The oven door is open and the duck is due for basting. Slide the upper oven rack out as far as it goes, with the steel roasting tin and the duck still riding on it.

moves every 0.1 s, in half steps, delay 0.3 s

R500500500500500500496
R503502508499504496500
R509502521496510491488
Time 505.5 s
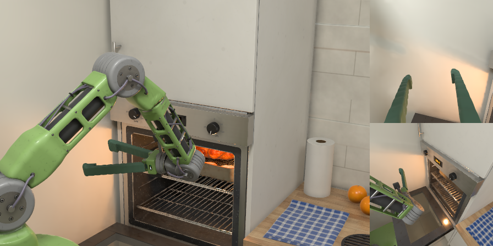C517 R427649651408507540538481591140e455567582

R517502534493514483500
R524500544491518475485
R527498545490520471500
R525496541489520469486
R525496538489520469500
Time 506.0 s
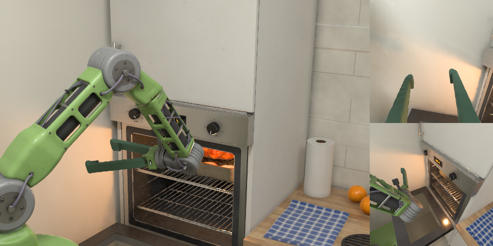C517 R429649656413517546543480588126e452563581

R524494537489518469486
R524492532488516467500
R524494532488516467487
R524496532491518468500
R525498534491518468486
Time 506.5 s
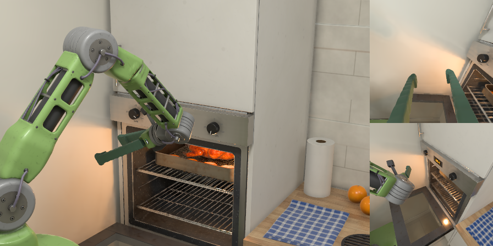C517 R436648667430544557551475582102e439549574

R525500534491520468500
R524500537494520468485
R524504537495520467500
R527508537495522467484
R527512537496524469500
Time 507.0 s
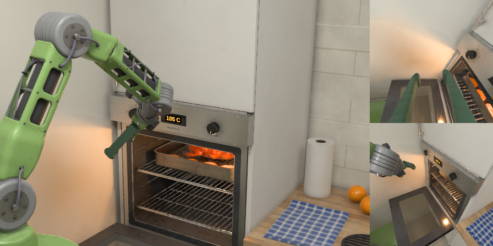C517 R443647676457567561556466576081e424539569

R530516538497524471484
R530524535500526471500
R531530532500526471488
R529536526500524471500
R531542522499524469500
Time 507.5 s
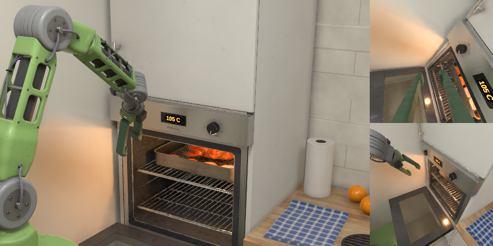C517 R450651687490576564559453566055e413535567

R534548516499524469500
R537552512501524468500
R542560509502522467500
R545564511502518467500
R552566521504510466500
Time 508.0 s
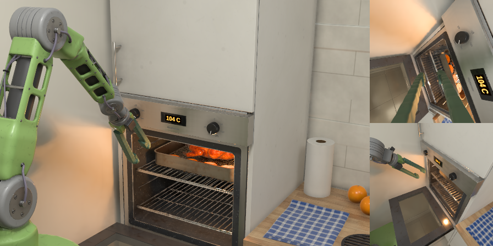C517 R459661693525574562557437553046e408537573

R559568535508500468500
R565564551509490477500
R569560555506482487500
R567546544503480493500
R557532525499484498500
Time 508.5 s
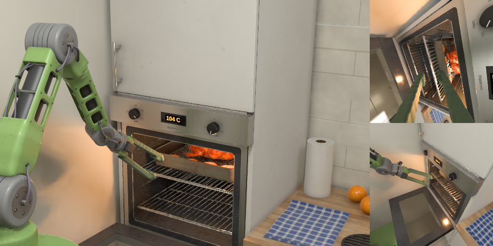C517 R473678700550560563540420545046e411548593

R539518508497490499500
R517510501500494500500
hold
R501502497500500500500
hold
